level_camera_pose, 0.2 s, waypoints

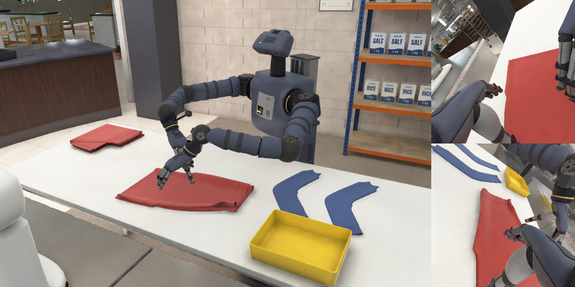R -160 696 1402, 0 100 1, 55 0 -83, 96, tips 15 -12 123, 21 106 124, 4 107 125, -12 107 122, -28 104 102. L -173 695 1212, 0 100 0, 99 1 15, 96, tips 15 12 123, 21 -106 124, 4 -106 125, -12 -107 121, -28 -104 102. Base. Camera 783, -1 41 91, 100 4 0
R460674601500600501555500417096t500500500i500500500m500500500r500500500l500500500 L457674553500600500599501515096t500500500i500500500m500500500r500500500l500500500 B500500500

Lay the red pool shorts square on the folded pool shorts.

R463674597500600500558500419096t500501500r500501500l501500500 L461674549500600500598500518096t500499500i500500501m500500501 B500500485
